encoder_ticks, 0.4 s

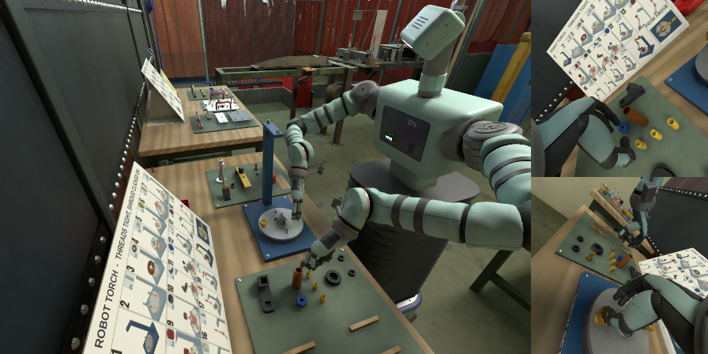R joints 58 37 -55 108 69 -68 34, 470 9 70, 4 6 -100, 51 86 7, 20, tips 18 31 101, 20 64 105, 6 63 105. L joints 81 70 -88 119 63 -79 117, 514 228 85, 0 0 -100, -98 -19 0, 12, tips 14 -22 90, 14 -56 91, 5 -37 62. Torso joints 212. Base. Camera 781 568 624, -28 -79 -55, -95 32 1
2703,2473,1418,3276,2838,1269,2434,20,18,31,101,20,64,105,6,63,105,2972,2840,1046,3399,2765,1154,3380,12,14,-22,90,14,-56,91,5,-37,62,212,0,0,2048

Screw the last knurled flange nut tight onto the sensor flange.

2691,2479,1416,3278,2832,1277,2425,61,9,-11,101,20,63,105,6,63,105,2975,2837,1046,3399,2769,1148,3383,12,14,-22,90,14,-56,91,5,-36,62,212,0,0,2048
